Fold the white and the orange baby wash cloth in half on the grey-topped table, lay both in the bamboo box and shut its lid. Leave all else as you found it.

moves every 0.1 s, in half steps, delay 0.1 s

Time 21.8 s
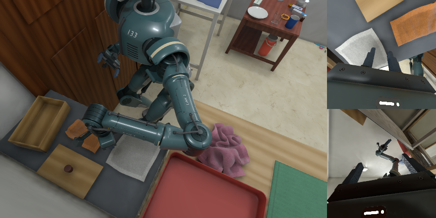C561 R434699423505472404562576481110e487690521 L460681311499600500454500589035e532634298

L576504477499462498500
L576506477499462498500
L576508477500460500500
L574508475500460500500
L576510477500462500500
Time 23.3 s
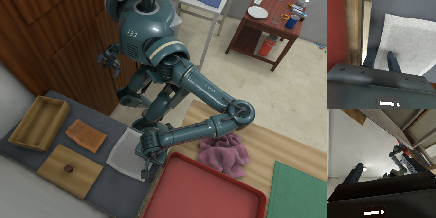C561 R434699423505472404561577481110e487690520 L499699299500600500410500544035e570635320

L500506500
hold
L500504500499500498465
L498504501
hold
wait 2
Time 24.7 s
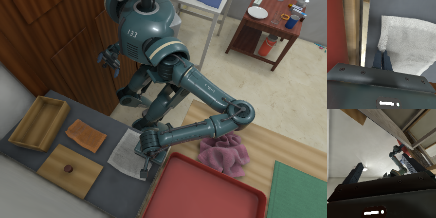C561 R434699423505472404562576481110e487690520 L498699299499600500410500544004e570635320

L477458510502498499500
L465450517
L456452522
L448460525
L442472527
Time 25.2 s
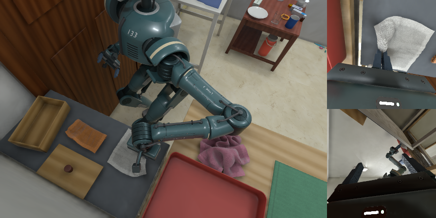C561 R434699423505472404561577481110e487690520 L491689303500600500410500543004e565635315

L439486530
L438500531
L439514530500500500500
L444524526
L453530521
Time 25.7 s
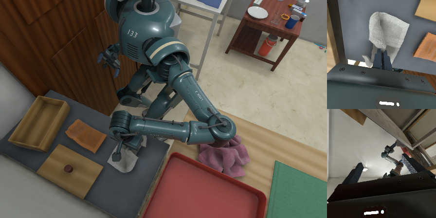C561 R434699423505472404561577481110e487690520 L475687310501600500410501543004e550635305

L462530517
L470530513
L477530510
L485524507
L491516505
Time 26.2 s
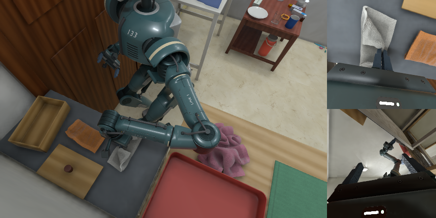C561 R434699423505472404561577481110e487690520 L466694315501600500410501543004e539636300

L495510504
L498506501499500498526
hold
L500502500500500500500
hold
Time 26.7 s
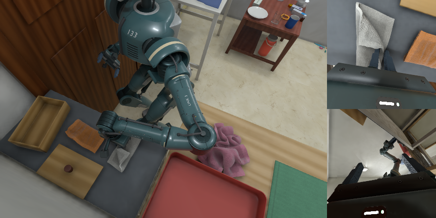C561 R434699423505472404562576481110e487690520 L464697315501600500410501543020e537637299

hold
hold
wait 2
L500490500
L502480499500500500490
L509464498500500500490
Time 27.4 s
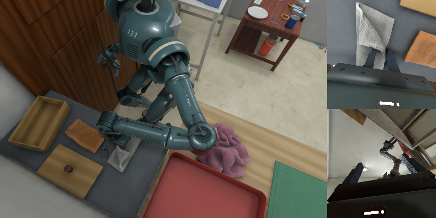C561 R434699423505472404561577481110e487690520 L464696315501600500410501543030e537637300

L518458494500500500490
L536470485500500500490
L553488477500500500483
L562498475
L560502476500500503500
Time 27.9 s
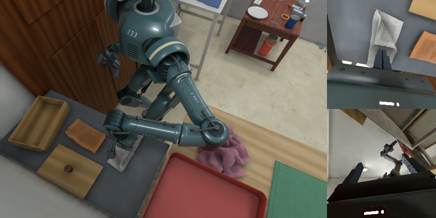C561 R434699423505472404561577481110e487690520 L473689312501600500410501543000e546635303

L548512480e553504529
L532524485e532506518
L510532490
L490532490
L466522489
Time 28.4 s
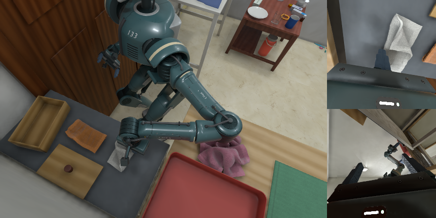C561 R434699423505472404561577481110e487691521 L482694308499600500410499543000e558636309

L449508484
L441500480
L441500480e441500473
L441500480e442496474
L441498480e442496477
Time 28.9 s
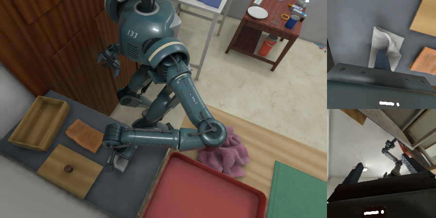C561 R434699423505472404561577481110e487690521 L468696303500600500410500543000e545636302

L444494480e441500480
L448486482e446498483
L462468487e463494491
L477452493e478490497
L488456497
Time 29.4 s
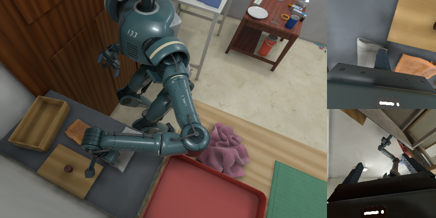C561 R434699423505472404562576481110e487690520 L455691298500600500410500543000e531635298

L493470498
hold
L499496498
hold
hold
L496502508500502500540
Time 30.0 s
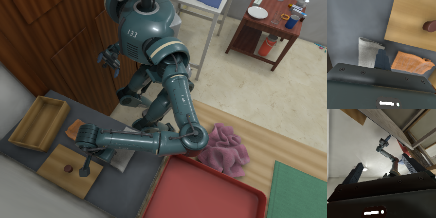C561 R434699423505472404562576481110e487690520 L454686298499600500410500543000e530634298

L491506517501502502540
L482510532504502505540
L473512544505502509540
L464516558506504511533
L459520565506504511500
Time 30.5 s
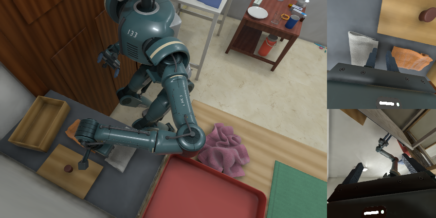C561 R434699423505472404561577481110e487690520 L450688306495600502410495544031e528634297

L464522558506504511500
L473524547505504509500
L484528528
L491534515e490500497
L498530504501500502500
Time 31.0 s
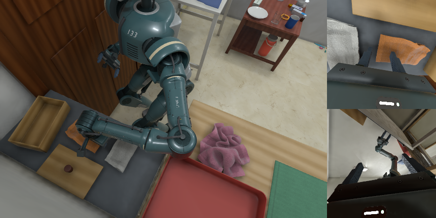C561 R434699423505472404561577481110e487690520 L442695318488599506413487547051e522637296

L500522500
hold
hold
hold
L494502502
L491504505500500500489
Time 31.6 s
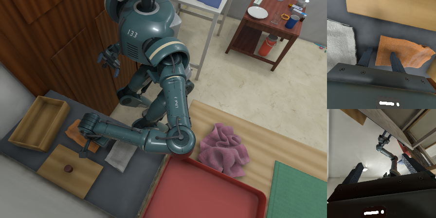C561 R434699423505472404561577481110e487690520 L442699318488599507413486547051e522637296

L488504507
L488504507500500500483
L488502507
L489502506500500500490
L489504506500500500490
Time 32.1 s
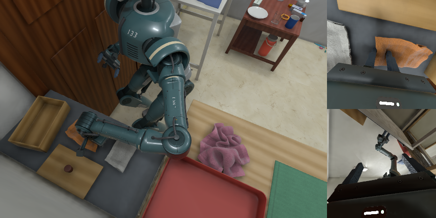C561 R434699423505472404561577481110e487690520 L439699319488599507413486547028e518637296

L491504505499500498490
L492502503500500500491
L498502501500500500494
L500502500500500500495
hold
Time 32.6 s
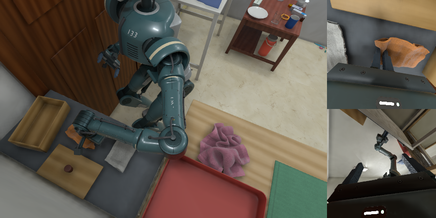C561 R434699423505472404561577481110e487690520 L437699320487599506413486547008e516637296

L498496501500502497500
L498484501500506497500
L498466501498514497500
L500446503498520497500
L496426508496526495500
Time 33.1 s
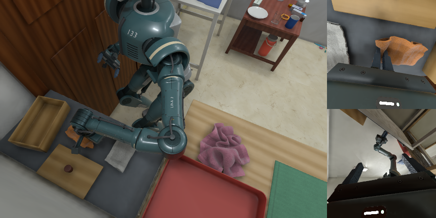C561 R434699423505472404561576481110e487690520 L437695321489599506415488551007e515636296

L494416515495530494500
L487418533496534495500
L482424552496538495500
L477432571498538497500e437462511
L472442585499538498500
